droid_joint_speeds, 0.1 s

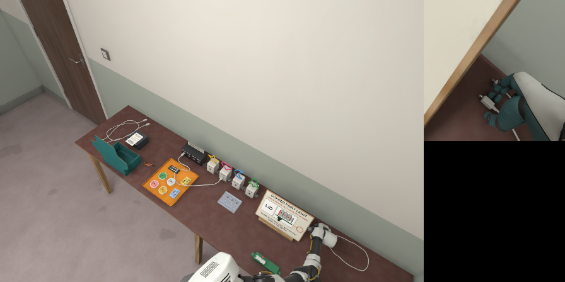R joints 11 52 48 58 -38 -2, 378 -707 14, 4 5 -100, 84 -54 0, 26, tips 15 26 124, 24 67 125, 6 66 124, -10 40 66, -22 39 60. Torso joints 412. Base. Camera -180 78 1617, 65 -10 -76, -10 -99 4

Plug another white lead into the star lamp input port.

[0.00, 0.00, 0.00, 0.00, 0.00, 0.00, 0.80, 0.000, 0.015, 0.000, 0.000, -0.025, 0.000, 0.000, -0.021, 0.000, 0.000, 0.000, 0.000, 0.000, 0.000, 0.000, 0.000, 0.000, 0.000, 0.00]
